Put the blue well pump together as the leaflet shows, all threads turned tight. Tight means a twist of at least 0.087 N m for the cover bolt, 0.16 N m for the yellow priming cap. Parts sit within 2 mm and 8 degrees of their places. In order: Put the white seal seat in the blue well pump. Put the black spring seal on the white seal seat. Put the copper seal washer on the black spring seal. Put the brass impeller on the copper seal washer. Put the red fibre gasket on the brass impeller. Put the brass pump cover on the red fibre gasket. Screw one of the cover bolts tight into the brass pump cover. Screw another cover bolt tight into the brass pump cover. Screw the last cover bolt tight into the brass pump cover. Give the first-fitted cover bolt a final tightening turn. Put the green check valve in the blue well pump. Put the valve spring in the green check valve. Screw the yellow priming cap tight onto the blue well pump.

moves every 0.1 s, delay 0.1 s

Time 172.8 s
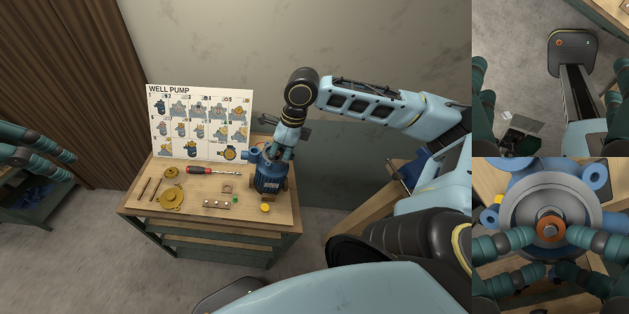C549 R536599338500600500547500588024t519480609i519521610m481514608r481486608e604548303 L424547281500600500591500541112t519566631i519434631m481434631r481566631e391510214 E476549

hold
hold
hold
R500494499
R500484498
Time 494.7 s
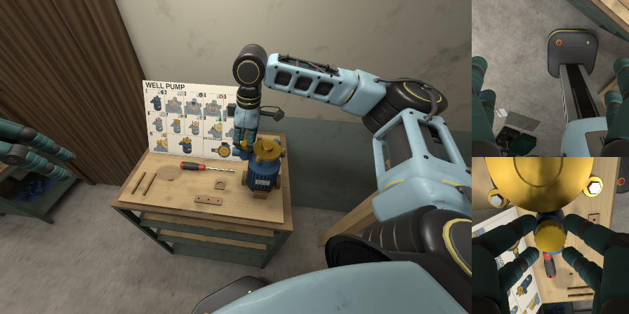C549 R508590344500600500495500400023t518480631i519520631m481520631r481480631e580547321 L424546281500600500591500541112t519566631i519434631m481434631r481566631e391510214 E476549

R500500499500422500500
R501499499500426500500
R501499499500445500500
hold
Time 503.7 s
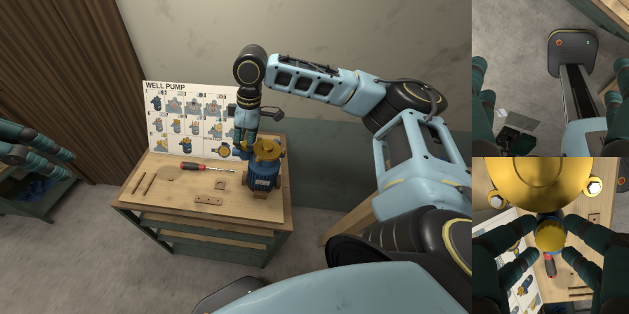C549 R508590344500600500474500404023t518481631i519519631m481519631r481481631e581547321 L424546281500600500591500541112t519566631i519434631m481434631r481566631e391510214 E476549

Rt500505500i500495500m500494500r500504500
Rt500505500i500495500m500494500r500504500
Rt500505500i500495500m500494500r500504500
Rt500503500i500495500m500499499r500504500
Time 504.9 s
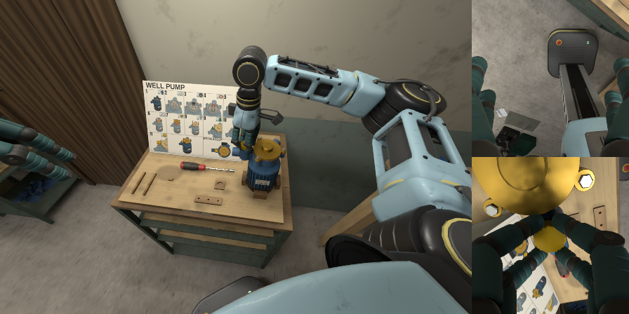C549 R508591344500600500445500416003t519489630i519508632m481511630r481490632e580547321 L424546281500600500591500541112t519566631i519434631m481434631r481566631e391510215 E476549

R501499499500565500500t500519490i500467478m500471483r500532479
R501499499500566500500t500517491
R501499499500566500500i500469479
R501499499500566500500e499496500
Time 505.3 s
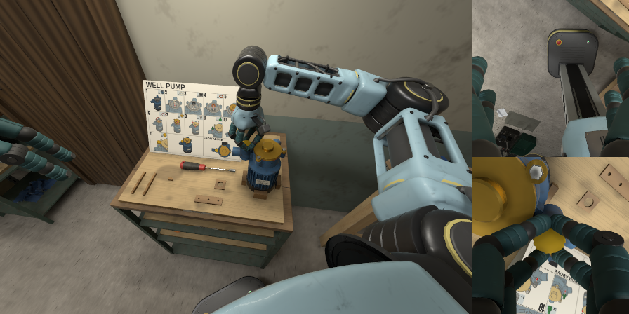C549 R508591344500600500404500471000t520494628i519506631m481509630r481491631e581546321 L424546281500600500591500541112t519566631i519434631m481434631r481566631e391510214 E476549

R501499499500566500500
R501498499500564500500
R502498499500553500500
R502498499500540500500
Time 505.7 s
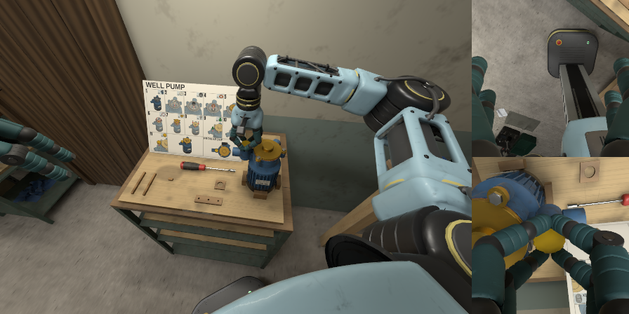C549 R508591344500600500405500531000t520494628i519506631m481509630r481491631e581546321 L424546281500600500591500541112t519566631i519434631m481434631r481566631e391510214 E476549

R502498498500530500500
R501498498500525500500
R501498498500523500500
R501498498500522500500
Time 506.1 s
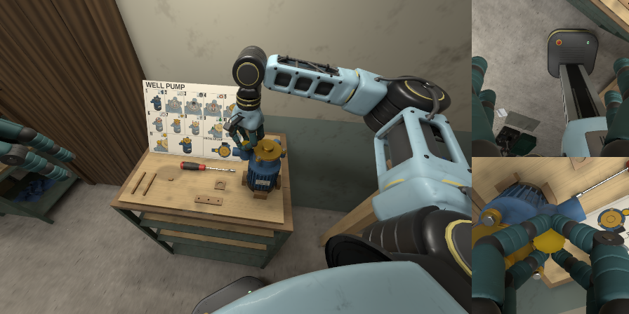C549 R508591344500600500423500564000t520494628i519506631m481509630r481491631e581546321 L424546281500600500591500541112t519566631i519434631m481434631r481566631e391510214 E476549

R501498498500522500500
R501498498500521500500
R501498498500521500500
R501498498500521500500e499496500
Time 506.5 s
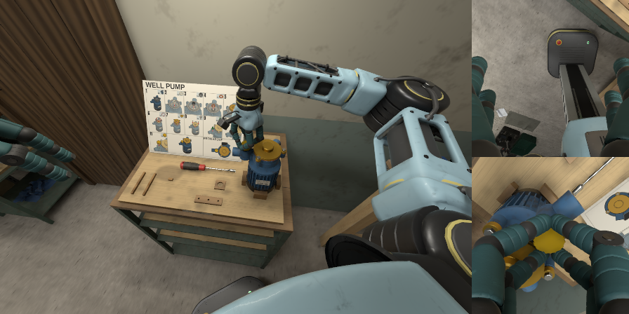C549 R508591344500600500440500580000t520494628i519506631m481509630r481491631e581546321 L424546281500600500591500541112t519566631i519434631m481434631r481566631e391510214 E476549

R501498498500522500500
R501498498500522500500
R501498498500522500500
R501498498500522500500
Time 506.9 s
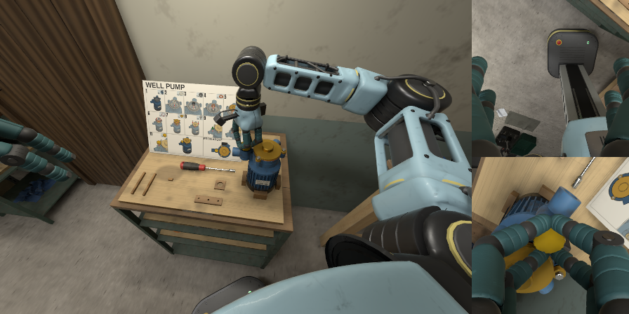C549 R508591344500600500461500592000t520494628i519506631m481509630r481491631e581545321 L424546281500600500591500541112t519566631i519434631m481434631r481566631e391510214 E476549

R501498498500521500500
R501498498500521500500
R501498498500522500500
R501498498500521500500
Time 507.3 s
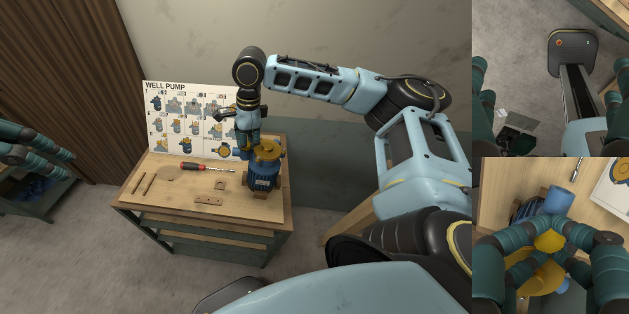C549 R508591344501600500480500598000t520494628i519506631m481509630r481492631e581545321 L424546281500600500591500541112t519566631i519434631m481434631r481566631e391510214 E476549

R501498498500518500500
R501498497500513500500
R501498497500510500500
R501498498500508500500
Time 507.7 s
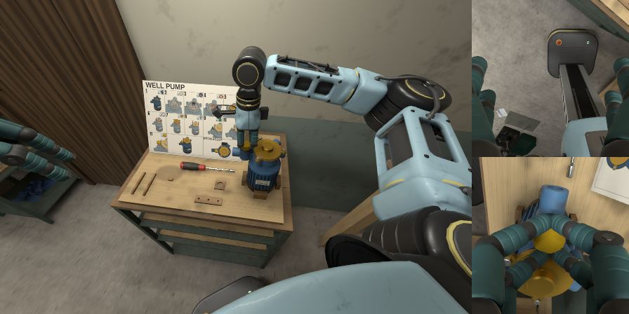C549 R508591344500600500500500600000t520494628i519506631m481509630r481492631e581545320 L424546281500600500591500541112t519566631i519434631m481434631r481566631e391510214 E476549

R501498498500508500500
R501498498500508500500
R500498498500511500500
R500498498500514500500
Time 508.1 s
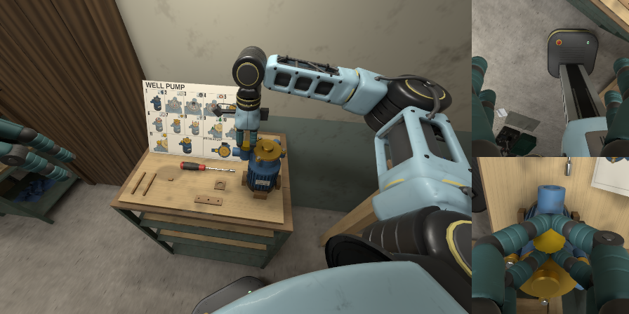C549 R508591344500600500509500600000t520494628i519506631m481508630r481491631e581545320 L424546281500600500591500541112t519566631i519434631m481434631r481566631e391510214 E476549

R500498497500512500500
hold
hold
hold
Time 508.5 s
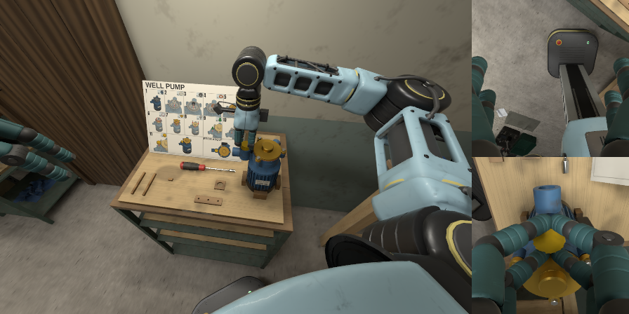C549 R508591344501600500520500598000t520494628i519506631m481508630r481491631e580545320 L424546281500600500591500541112t519566631i519434631m481434631r481566631e391510214 E476549

hold
hold
R500499498500500500500
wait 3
R500498498500498500500t499512494i500472481m500475485r500528482
Rt499504498i500484490m500486492r500517490
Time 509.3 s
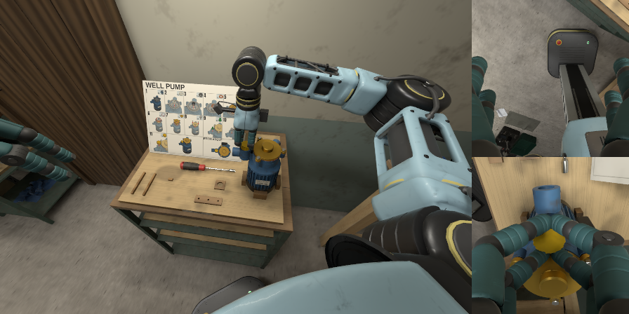C549 R508591344501600500520500598000t520494628i519506631m481508630r481491631e580545321 L424546281500600500591500541112t519566631i519434631m481434631r481566631e391510214 E476549

R500498498500497501500t499492502i500503498m500502499r500499498
Rt499487503i500512500m500511501r500490500
R500497497t499486503i500513500m500511501r500490500
R500497497500498500500t499487503i500513501m500511502r500490501
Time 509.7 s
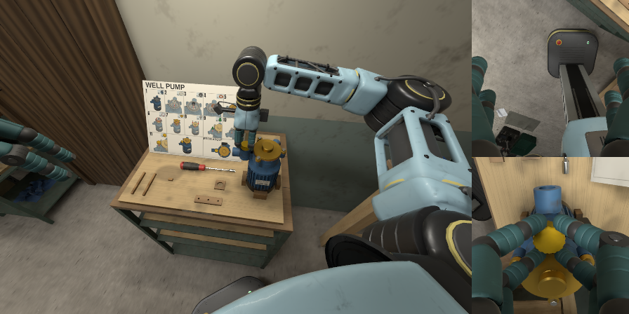C549 R508591344500600500518500598016t519483630i519515631m481516630r481484631e581545321 L424546281500600500591500541112t519566631i519434631m481434631r481566631e391510214 E476549

R500497498500490500500t499496501i500506500m500504501r500495500
R500498500500482500500t499500500i500501500r500499500
R501498500500483500500t500502500m500499500r500501500
hold
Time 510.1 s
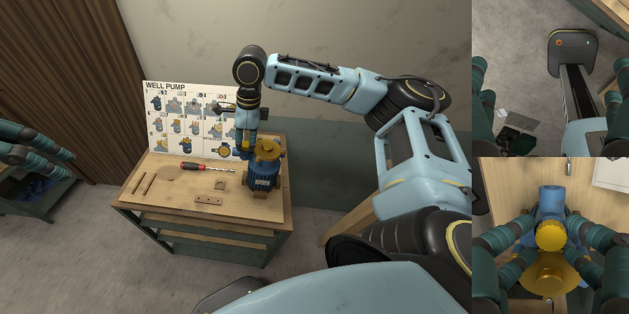C549 R508590344500600500505500600025t519479631i519521631m481520631r481480631e581545321 L424546281500600500591500541112t519566631i519434631m481434631r481566631e391510214 E476549

Rt500501500i500499500
hold
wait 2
R500501499t500506500i500495500m500495500r500505500
R500502499
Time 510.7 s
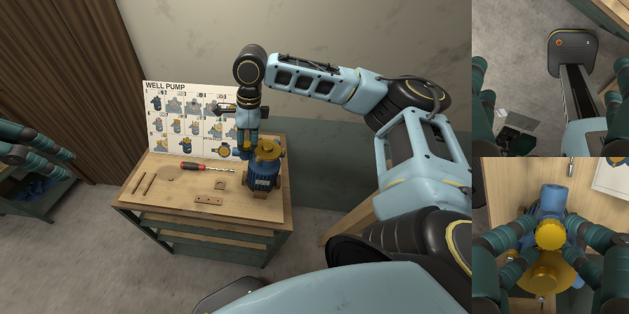C549 R508590344500600500501500600023t519481631i519520631m481520631r481480631e581545321 L424546281500600500591500541112t519566631i519434631m481434631r481566631e391510214 E476549

Rt500506500m500495500r500505500
Rt500506500i500495500m500495500r500505500
Rt500503500m500495500r500505500
Rt500500499i500495500m500499500r500505500
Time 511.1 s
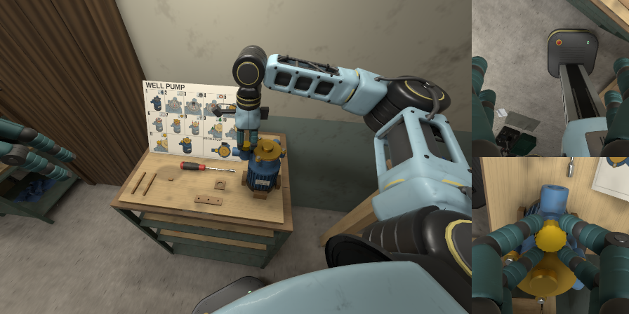C549 R508591344500600500501500600010t519488632i519514631m481514631r481487631e581546321 L424546281500600500591500541112t519566631i519434631m481434631r481566631e391510215 E476549

Rt500502499i500499499m500498499r500501499
Rt500510496i500488495m500487495r500512495
Rt500518492i500478488m500476488r500523488
Rt500522489i500471483m500470482r500530482
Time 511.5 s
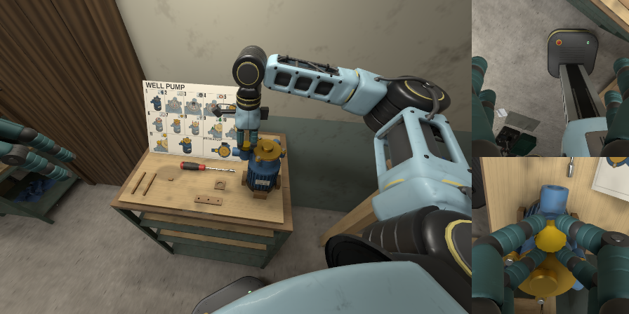C549 R508591344500600500501500600002t519492630i519510630m481510630r481490630e581546321 L424546281500600500591500541112t519566631i519434631m481434631r481566631e391510214 E476549

R500499499501506500500t499518490
R500499499501514500500
R500499499501520500500m500474484r500527483
R500499499500523500500
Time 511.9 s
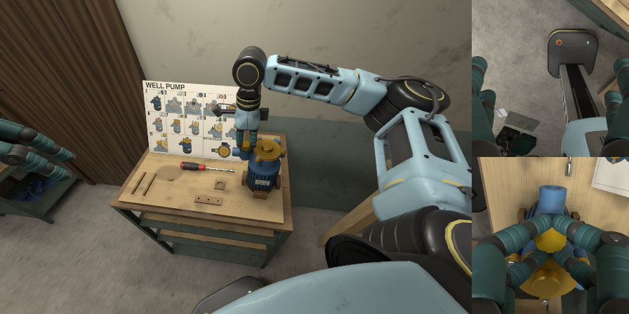C549 R508591344500600500512500599000t520494629i519509630m481509630r481491630e581546321 L424546281500600500591500541112t519566631i519434631m481434631r481566631e391510214 E476549

R500499499500523500500
R500499499500524500500
R500498499500524500500
R501498499500524500500
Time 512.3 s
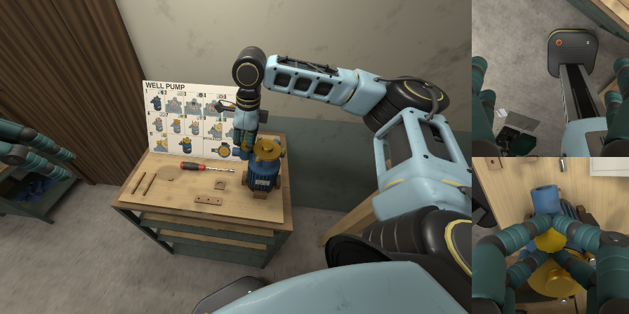C549 R508591344500600500536500593000t520494629i519509630m481509630r481491630e580546321 L424546281500600500591500541112t519566631i519434631m481434631r481566631e391510214 E476549

R501498499500523500500e499496500
R501499499500523500500
R500499499501524500500
R500498499501524500500
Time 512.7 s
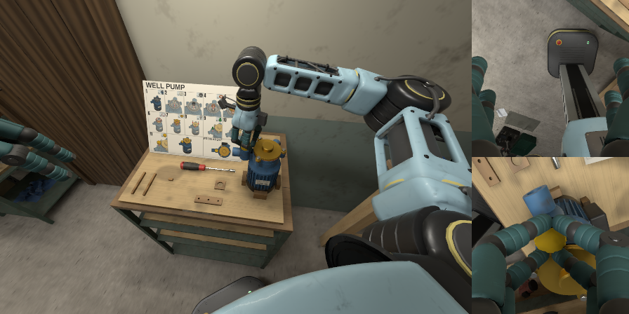C549 R508591344500600500559500581000t520494629i519509630m481509630r481491630e581545321 L424546281500600500591500541112t519566631i519434631m481434631r481566631e391510214 E476549

R500498499500524500500
R500498499500522500500
R500498499500516500500
hold
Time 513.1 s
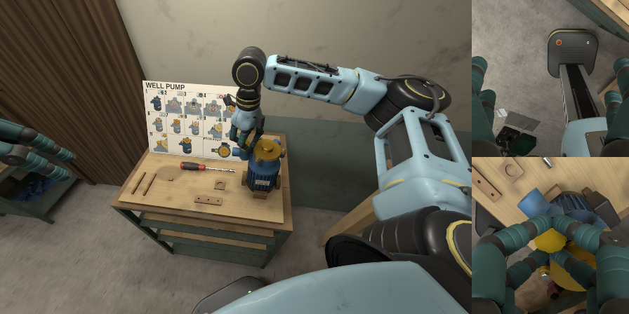C549 R508591344500600500576500565000t520494629i519509630m481509630r481491630e580545321 L424546281500600500591500541112t519566631i519434631m481434631r481566631e391510214 E476549

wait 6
R500497499
hold
hold
Rt499513493i500477487m500477487r500524486
R500497499500499500500t499503498i500489494m500489494r500511494
Rt499491501i500504500m500505500r500496500
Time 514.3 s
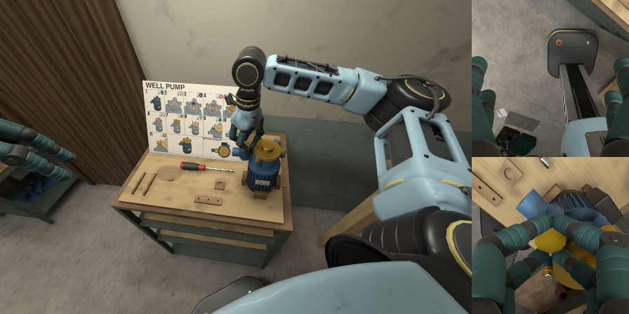C549 R508591344500600500578500563000t520493629i519509630m481509630r481490630e580545321 L424546281500600500591500541112t519566631i519434631m481434631r481566631e391510214 E476549

Rt499487502i500510501m500510501r500490501
R500497498t499487502i500511502m500511502r500490501
R500497498501496500500t499490502i500510502m500510502r500491501
R500498499500482500500t500497501i500504501m500504501r500497501
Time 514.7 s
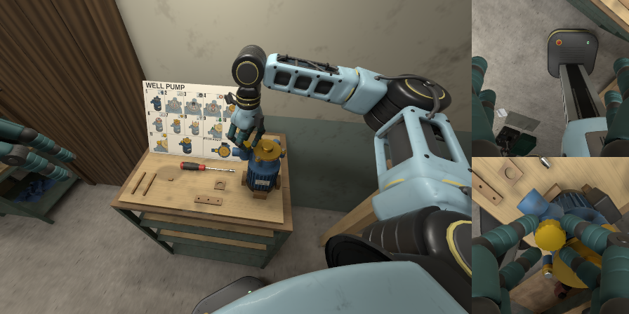C549 R508591344500600500577500564024t519479631i519520631m481520631r481480631e580545321 L424546281500600500591500541112t519566631i519434631m481434631r481566631e391510215 E476549

R501498499500466500500t500501500i500501500m500501500r500499500
R501498499500454500500i500499500m500499500r500501500e500500500
R501499499500450500500
R500499499500462500500
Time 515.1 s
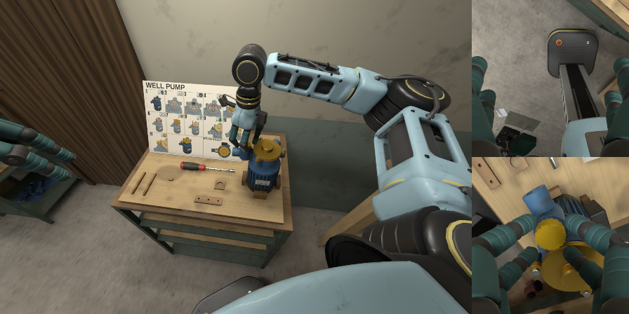C549 R508590344500600500546500589024t519480631i519520631m481520631r481480631e580545321 L424546281500600500591500541112t519566631i519434631m481434631r481566631e391510214 E476549

R500499499500477500500
hold
hold
hold
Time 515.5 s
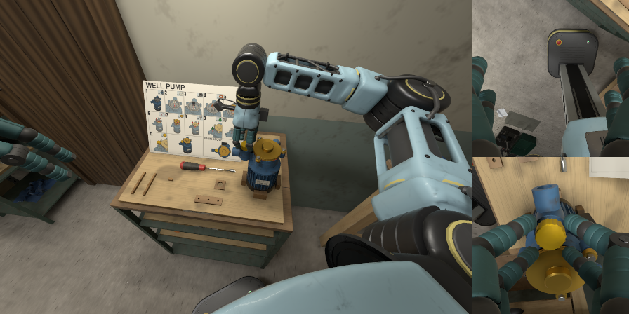C549 R508590344500600500527500596024t519480631i519520631m481520632r481480631e580545321 L424546281500600500591500541112t519566631i519434631m481434631r481566631e391510214 E476549

hold
R501502499t500506500i500494500m500494500r500506500
R501504499
Rt500506500i500494500m500494500r500506500
Rt500506500i500494500m500494500r500506500
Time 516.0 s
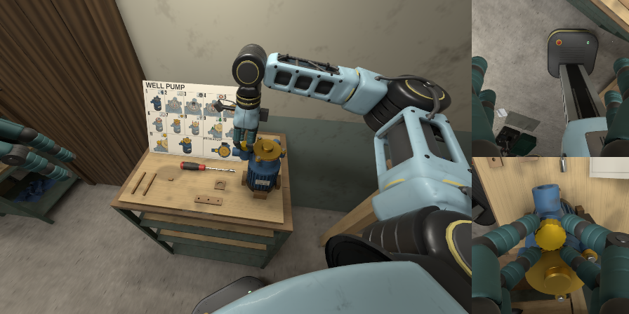C549 R508591344500600500527500596014t519485631i519515631m481516632r481485631e581546321 L424546281500600500591500541112t519566631i519434631m481434631r481566631e391510214 E476549

Rt500506500i500494500m500494500r500506500
Rt500500499i500499500m500499500r500506500
Rt500508496i500488494m500487494r500512495
R500501499t500516492i500476487m500476487r500522488
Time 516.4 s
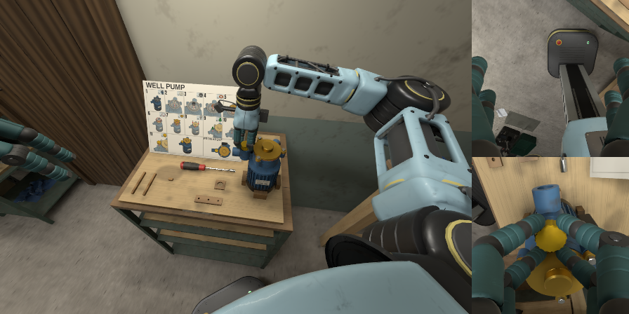C549 R508591344500600500527500596008t519488631i519512632m481512632r481489632e581546321 L424546281500600500591500541112t519566631i519434631m481434631r481566631e391510215 E476549

Ri500476487m500476487r500522487
R500499498500501501500i500479489m500480489
R500499498500507501500r500520489
R500499499500514500500
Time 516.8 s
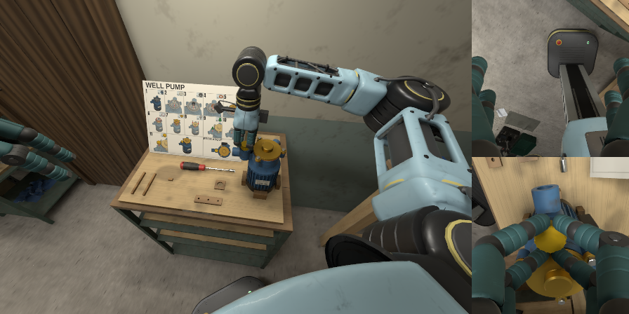C549 R508591344500600500529500596001t520492629i519510630m481509630r481491630e581546321 L424546281500600500591500541112t519566631i519434631m481434631r481566631e391510214 E476549

R500499499500520500500
R500499499500523500500
R500499498500523500500
R500499498500524500500e499496500
